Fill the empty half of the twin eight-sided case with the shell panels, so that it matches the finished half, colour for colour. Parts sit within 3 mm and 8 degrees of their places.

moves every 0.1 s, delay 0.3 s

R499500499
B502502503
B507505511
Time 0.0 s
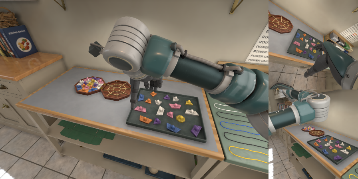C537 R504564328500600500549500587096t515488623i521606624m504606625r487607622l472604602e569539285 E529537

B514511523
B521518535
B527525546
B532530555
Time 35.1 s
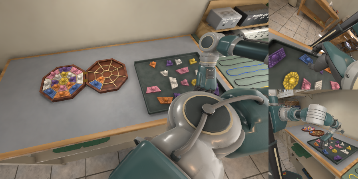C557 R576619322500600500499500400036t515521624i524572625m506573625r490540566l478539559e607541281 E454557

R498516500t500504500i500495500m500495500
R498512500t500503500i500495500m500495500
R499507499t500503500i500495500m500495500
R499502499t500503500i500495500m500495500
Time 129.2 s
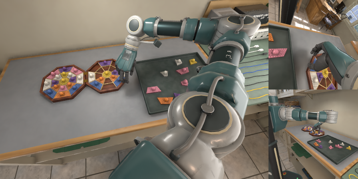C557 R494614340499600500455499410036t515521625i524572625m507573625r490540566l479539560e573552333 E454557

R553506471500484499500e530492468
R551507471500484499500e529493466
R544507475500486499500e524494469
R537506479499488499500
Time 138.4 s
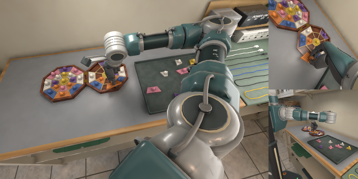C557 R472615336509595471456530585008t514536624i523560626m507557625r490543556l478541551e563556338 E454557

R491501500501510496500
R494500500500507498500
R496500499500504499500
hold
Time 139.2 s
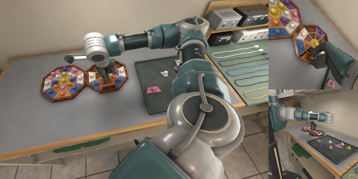C557 R465616338510595469483532593008t514536624i523560626m507557625r490543556l478541551e546559344 E454557

hold
hold
hold
R501507500
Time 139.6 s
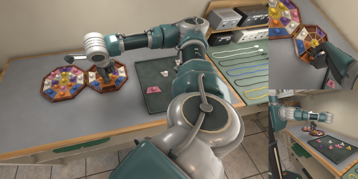C557 R465616338510595469483532593008t514535624i523559625m507557625r490543556l478541551e546559344 E454557

R501515501
R501518500e500504499
R500515499e500501500
R500511499t503515495
R499506500
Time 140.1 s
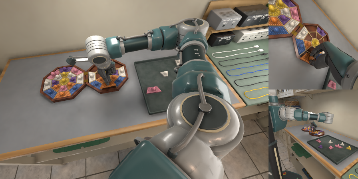C557 R465620338510595469483532593008t514535624i523559625m507557625r490543556l478541551e547560344 E454557

R499502501
R499501503
R499500503
R499500503502500500500
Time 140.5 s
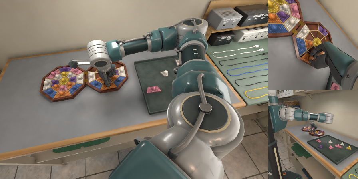C557 R465623339510595469483532593008t514535624i523559625m507557625r490543556l478541551e546560344 E454557

R500501500507500501500
R501502496513500502500
R501503494517500504500
R501503493518501504500
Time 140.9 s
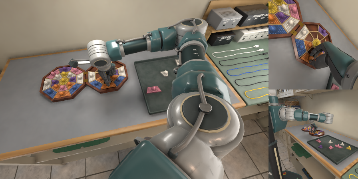C557 R464624340510595471483530594008t514535624i523559625m507556625r490543556l478541551e546561344 E454557

R502503493517501504500
R501503493515500503500
R501502495510500502500
hold
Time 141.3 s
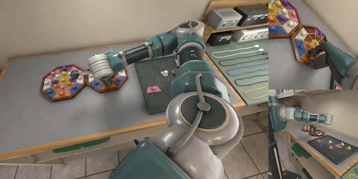C557 R465625339505600493482508598008t514534624i523559625m507556625r490543556l478541551e545563344 E454557

hold
hold
R500500499t502508498i499495498m500498499
R500499499t500499500i500499500m500499500
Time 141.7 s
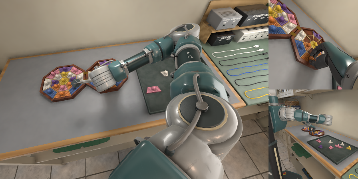C557 R465626339502600505482496598008t514535624i523559625m507556625r490543556l478541551e543565344 E454557

Ri500501500m500501500
Rt500498500i500501500m500502500
Rt500498500i500502500m500503500
R500498498t500496500i500502500m500503500
R500496498t500490500i500509500m500510500r500499504l500500502
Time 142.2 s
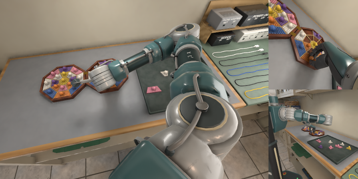C557 R465625339503600505482496598010t514534624i523561625m507557625r490543556l478541551e543565344 E454557

R500493499t501484500i500512500m500513500l500499503
R500488499t501487500i500509500r500498507l501498506
R502484499t501495500i500503500
R510482502500503500500t500501500r500500503l500500503
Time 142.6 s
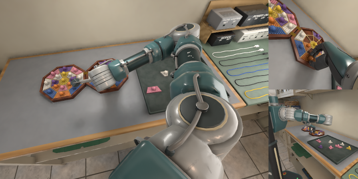C557 R465625338503600505482496598022t514528624i523567625m507564625r490542558l478541552e543565344 E454557

R520483506500507500500r500500502l500500502
R532486511499512501500r500500502l500500502
R541490515499515501500e538486488
R548493517499518501500r500500502e543485484
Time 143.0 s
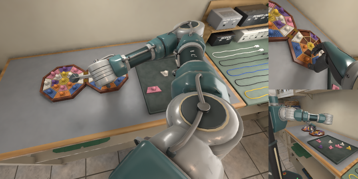C557 R468619339503600505485496599037t515520624i523572625m507573626r490541563l478540557e546563344 E454557

R551495518500519501500r500499501e546483481
R553496519500520501500
R553496519499520501500
R553497519499520501500
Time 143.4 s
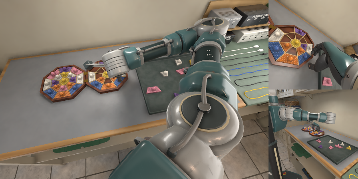C557 R484615346502600503507497600036t515521624i523572625m507573626r490541565l479540559e560558340 E454557

R553498519499519501500
R553499519499519501500
R554499519499520500500
R553499518500520500500
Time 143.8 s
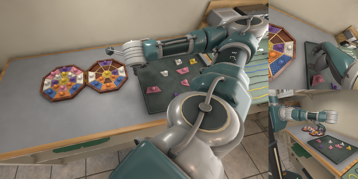C557 R506614354501600501534499594036t515521624i523572625m507573626r490540566l479540559e577552330 E454557

R553500519500520500500
R553501519500520500500
R553502519500520500500
R553503518500519500500
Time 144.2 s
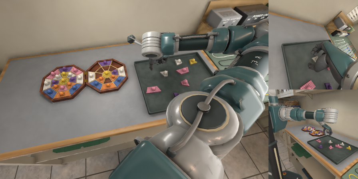C557 R527614362500600500559500581036t515521624i523572625m507573626r490540566l479540559e589547318 E454557

R553503519500519499500
R553504519500520499500e507500490
R553504519500520500500
R553505519501520500500
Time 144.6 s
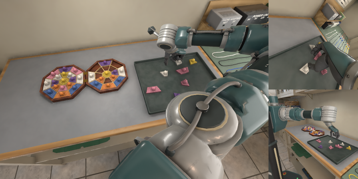C557 R549615370499600499579501561036t515521624i523572625m507573626r490540566l479540559e595543310 E454557

R552505518501519499500
R545504516500517499500
R537503513500514500500
R526503509500510500500
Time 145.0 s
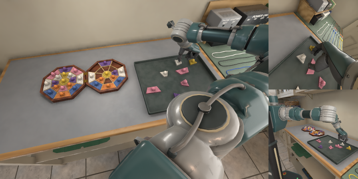C557 R571618378500600500593501537036t515521624i523572625m507573626r490540566l479540559e597543306 E454557

R518502506501507499500
R510501503501504499500
R505500501
R501499500500501500500
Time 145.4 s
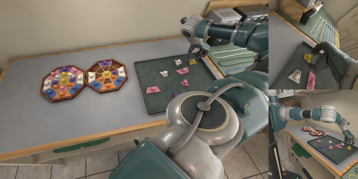C557 R585619384499600499598501520036t515521624i523572625m507573626r490540566l479540559e596543307 E454557

hold
hold
hold
R500505498t500504500i500496500m500494500
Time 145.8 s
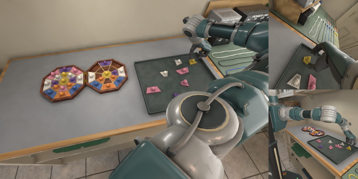C557 R587620384500600500599500517036t515521624i523572625m507573626r490540566l479540559e596544308 E454557

R500511498
R501514498i500496500
R500514499t500503500i500496500m500494499
R500511499t500503500i500496500m500494499
R499506499t500503500i500496500m500495500
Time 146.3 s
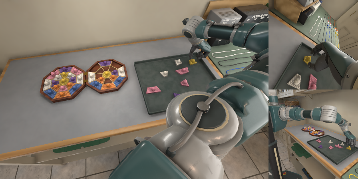C557 R588622384500600500599500516030t515524624i523569625m507568626r490540566l479540559e596544309 E454557

Rt500503500i500496500m500496500
R499500499t500503500i500496500m500496500
Rt500504500i500496500m500495500
Rt500504500i500495500m500495500
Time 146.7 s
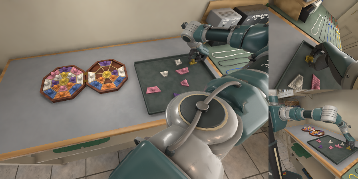C557 R588627384500600500599500516021t515527624i523565625m507562625r490540566l479540559e595544310 E454557

Rt500504500i500495500m500495500
R500498499t500499500i500495500m499500500
Rt500502499i500499499m499498499
Rt501510498i499497499m499496498r500501499l500500499
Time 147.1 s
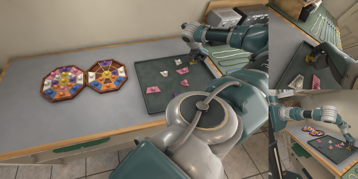C557 R588627384500600500599500517013t515531624i523560625m507557625r490540566l479540559e595544310 E454557

R499498499t501514496i499496498m500494497r500500497l500500497
Rt501511497m500496498l501500497
R499495499t501510497i499494498m500495498r500500497
R500492498r500500497l501501498
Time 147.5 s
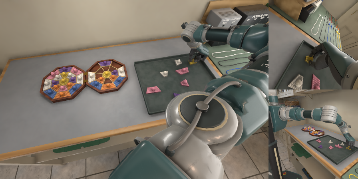C557 R588626384500600500599500517011t515531624i524558625m506555625r490540566l479540559e595544310 E454557

R500487498l500500498
R499483499r500500497l500500498
R499481499r500500497l500500498
R500483499e502502497
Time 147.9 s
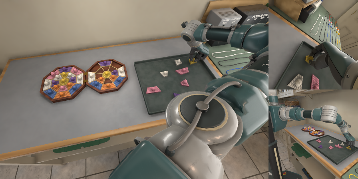C557 R588625384500600500599500516008t516533624i524558625m506555625r490540562l479540556e595544309 E454557

R500488499r500501498l500501498e502503497
R499493500
hold
R499499499r499501499l500501499
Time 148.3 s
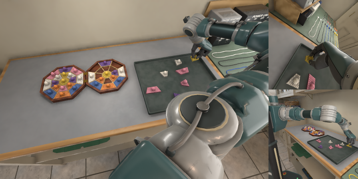C557 R588618384500600500599500516008t516533624i524558625m506555625r491540559l479540553e596543307 E454557

hold
hold
R496499498500497500500i499494498r500501499
R491498498500494500500
R484497498500490500500
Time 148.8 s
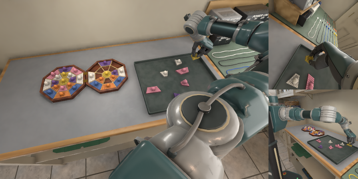C557 R588616384500600500599500517008t516533624i524558625m506555625r490541557l478542551e597543307 E454557

R480497497500488500500
R474497497500484500500
R471497497500482500500
R469497497500480500500
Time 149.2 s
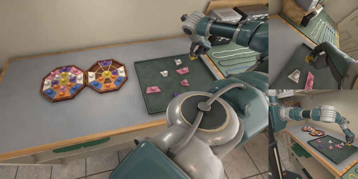C557 R583616384500600500596500526008t516533624i524558625m506554625r490542556l478542551e597543306 E454557

R469496496501480500500
R468496496501480500500
R468497496500480500500
R469497497500480500500
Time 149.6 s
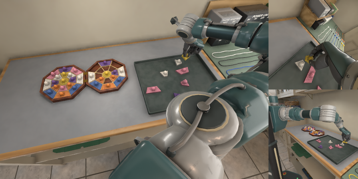C557 R572615383500600500587500550008t516533624i524558625m506554625r490542556l478542551e597542305 E454557

R469497497500480500500
R469497496500480500500
R469497496500480500500e500504501
R469498496501480501500
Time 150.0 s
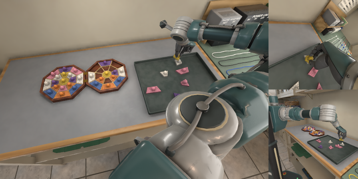C557 R559614382500600500569500572008t516533624i524558625m506554625r490542556l478542551e598542305 E454557

R468498496502480501500
R469498496502480501500
R469497497502480501500
R469498496503481500500
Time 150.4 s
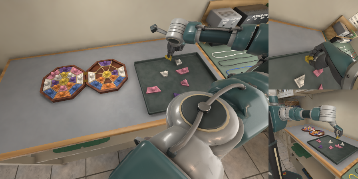C557 R547613381500600500546500589008t516533624i524558625m506554625r490542556l478542551e597543305 E454557

R469499496503481500500
R470499496503480500500
R470499496504480501500
R470499496504481501500
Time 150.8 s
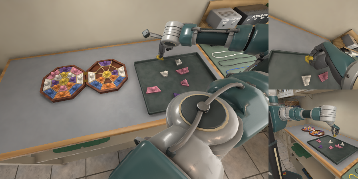C557 R534612380499600504520497598008t516533624i524558625m506554625r490542556l478542551e597543307 E454557

R470499495504481500500
R470499496505481500500
R469500496505480500500
R470500496505481499500i498493497m500496498r500501499
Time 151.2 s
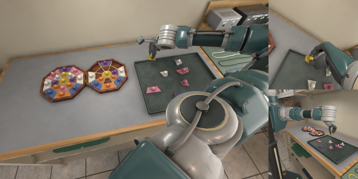C557 R522612379497600508492492599008t516533624i524558625m506554625r490542556l478542551e595543309 E454557

R470500496505481499500
R470501495505481499500
R470501496505481499500
R470500496506481498500
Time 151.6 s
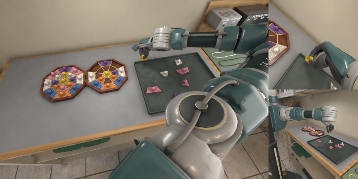C557 R509612378495599513466486593008t515533624i524558625m506554625r490543556l478542551e593544313 E454557

R470500496506481498500
R470501495506481498500
R470501495505481498500
R470501495505481497500
